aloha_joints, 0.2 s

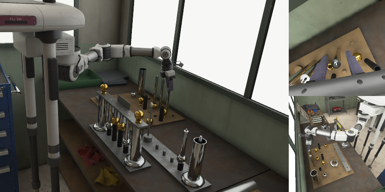R joints -37 94 87 78 92 80 -21, 894 -38 999, 24 -9 -97, -34 -94 0, 44. Torso joints 684. Base. Camera -270 -1229 1563, 59 72 -36, 79 -60 9
[-0.654, 1.637, 1.519, 1.368, 1.612, 1.392, -0.375, 0.40, 0.684, 0.000, 0.000, 0.000]

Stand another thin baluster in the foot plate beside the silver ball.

[-0.654, 1.637, 1.519, 1.368, 1.612, 1.392, -0.375, 0.03, 0.684, 0.000, 0.000, 0.000]
